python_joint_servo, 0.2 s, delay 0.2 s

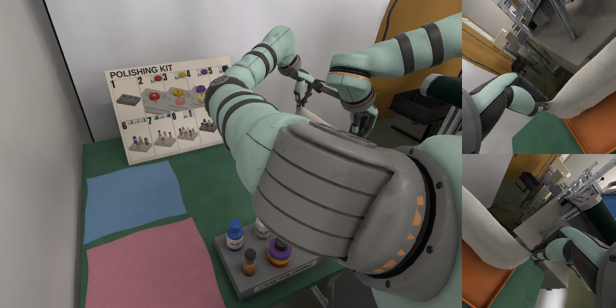R joints 123 12 -102 81 -120 114 -73, 464 51 189, 0 0 -100, 53 -85 0, 0, tips 13 39 105, 18 45 106, 4 33 103. L joints 77 42 -45 58 115 -83 -12, 653 160 190, 0 0 -100, -50 87 0, 0, tips 11 -31 104, 18 -40 105, 5 -41 105. Torso joints 241. Base. Camera -118 299 532, 81 8 -58, 10 -99 0
right.servo_j([2.139, 0.210, -1.787, 1.411, -2.102, 1.995, -1.271])
right.gripper.move(0.000)
right.move_thumb(0.013, 0.039, 0.105)
right.move_index(0.018, 0.045, 0.106)
right.move_middle(0.004, 0.033, 0.103)
left.servo_j([1.349, 0.729, -0.794, 1.011, 1.999, -1.445, -0.204])
left.gripper.move(0.000)
left.move_thumb(0.011, -0.031, 0.104)
left.move_index(0.018, -0.040, 0.105)
left.move_middle(0.005, -0.041, 0.105)
torso.move(0.241)
base.move(0.000, 0.000, 0.000)

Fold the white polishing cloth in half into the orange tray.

right.servo_j([2.113, 0.138, -1.788, 1.366, -2.106, 1.988, -1.236])
right.move_thumb(0.015, 0.062, 0.095)
right.move_index(0.016, 0.028, 0.099)
right.move_middle(0.004, 0.031, 0.101)
left.servo_j([1.279, 0.775, -0.780, 1.078, 1.994, -1.422, -0.223])
left.move_thumb(0.015, -0.052, 0.096)
left.move_index(0.016, -0.026, 0.098)
left.move_middle(0.004, -0.035, 0.102)
